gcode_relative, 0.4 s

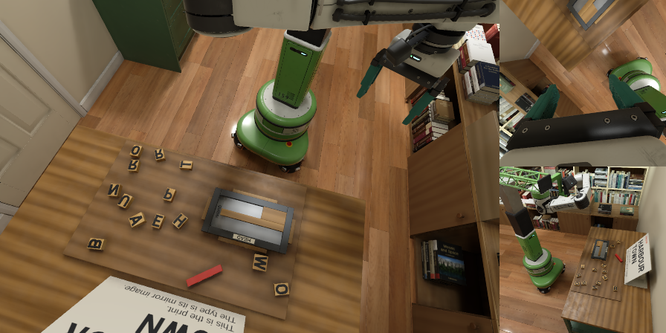R 536 334 432, 15 8 -99, -28 -95 -12, 94. Base. Camera 955 227 794, -38 -16 -91, -49 87 6

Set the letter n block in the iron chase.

M100 (base) 57.1 42.6 0.1
